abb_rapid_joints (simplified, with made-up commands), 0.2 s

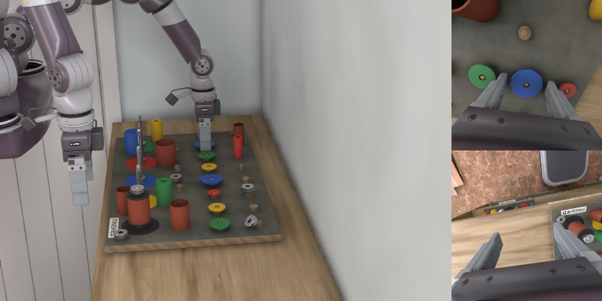R joints 46 7 25 120 0 29 -47, 262 -400 205, 0 0 -100, 0 100 0, 94. L joints 0 56 15 77 0 31 1, 527 189 43, 0 0 -100, -1 100 0, 71. Torso joints 801. Base. Camera 428 -1650 798, 8 92 -39, 100 -10 -2
T_ROB_R: MoveAbsJ [46.5,6.6,24.5,120.2,0.0,28.7,-46.5], v10, fine, tool0;
T_ROB_R: g_MoveTo 94.0;
T_ROB_L: MoveAbsJ [0.1,56.4,14.9,77.0,-0.3,31.5,0.6], v10, fine, tool0;
T_ROB_L: g_MoveTo 71.1;
Set_torso [801.0];
Set_base [0.0,0.0,0.0];

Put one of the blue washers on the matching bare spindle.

T_ROB_L: MoveAbsJ [0.1,56.7,15.1,77.0,-0.3,31.0,0.6], v20, fine, tool0;
Set_base [-0.1,-0.1,0.0];
